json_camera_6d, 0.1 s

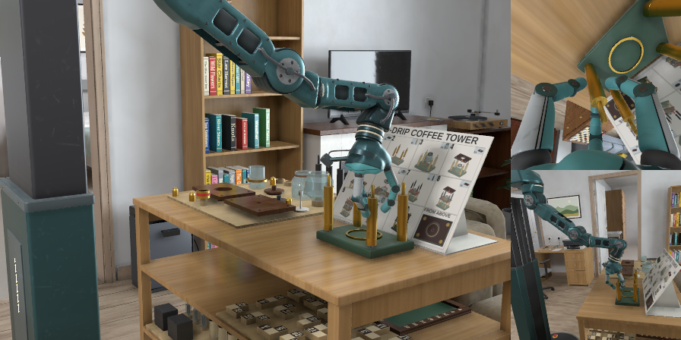R 264 83 1425, 14 93 33, 64 -34 69, 35, tips 0 -25 152, 22 13 152, -23 13 152. Base. Camera 1273, -1 -98 -18
{"arm": {"position": [0.264, 0.083, 1.425], "rotation": [-0.752, -0.114, 0.649, 0.644, -0.338, 0.686], "gripper": 0.035, "thumb": [0.000, -0.025, 0.152], "index": [0.022, 0.013, 0.152], "middle": [-0.023, 0.013, 0.152]}, "base": [0.000, 0.000, 0.000]}

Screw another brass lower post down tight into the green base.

{"arm": {"position": [0.264, 0.083, 1.425], "rotation": [-0.983, -0.029, 0.180, 0.177, -0.378, 0.909], "gripper": 0.035, "thumb": [0.000, -0.025, 0.152], "index": [0.022, 0.013, 0.152], "middle": [-0.023, 0.013, 0.152]}, "base": [0.000, 0.000, 0.000]}
